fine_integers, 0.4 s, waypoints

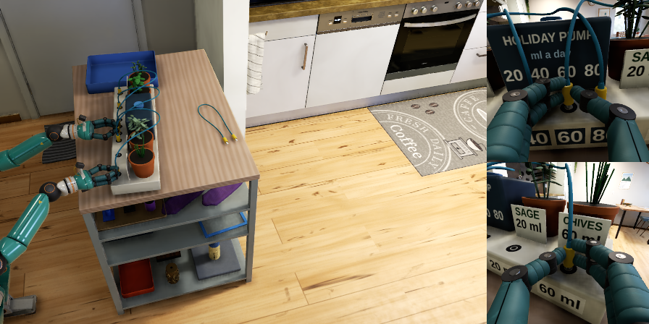R 644 86 82, 91 41 -7, 41 -90 13, 5, tips 0 -10 144, 12 11 146, -12 13 147. L 642 326 84, 100 0 -2, 0 -99 -12, 5, tips 0 11 144, 12 -11 146, -12 -11 146. Base. Camera 892 -1160 1293, 14 70 -70, 99 -17 2
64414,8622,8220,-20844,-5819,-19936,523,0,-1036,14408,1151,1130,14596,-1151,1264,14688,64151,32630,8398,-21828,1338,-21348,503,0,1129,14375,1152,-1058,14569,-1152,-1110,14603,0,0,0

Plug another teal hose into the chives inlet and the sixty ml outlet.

64467,8666,7845,-20897,-5813,-19867,0,0,1915,12548,1152,-1255,13398,-1151,-1473,13270,64206,32657,7921,-21934,1339,-21260,0,0,-1658,12668,1151,1175,13424,-1152,1374,13308,13,-3,0
